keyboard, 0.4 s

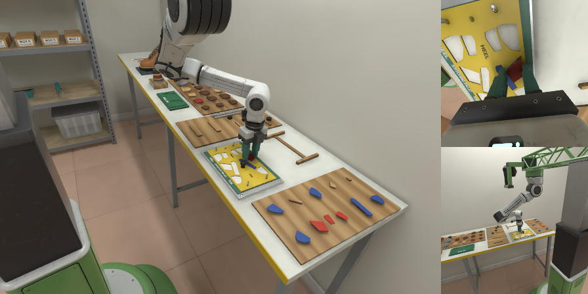R 140 560 768, 0 100 0, 87 0 49, 33. Base. Camera 1450, 3 57 82, 100 -5 0

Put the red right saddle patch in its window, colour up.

> f3 x6
